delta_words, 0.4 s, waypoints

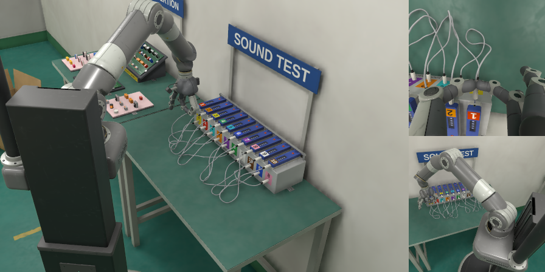R -59 1004 1648, 5 100 -7, -56 9 82, 0, tips 0 -13 158, 30 100 173, 0 8 160, -30 100 173. Base. Camera 1912, 1 57 82, 100 -1 0

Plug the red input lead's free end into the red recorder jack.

R right 3 up 2 away 3 tipaway 0t500503498i500500500m500496497r500500500 B500500500
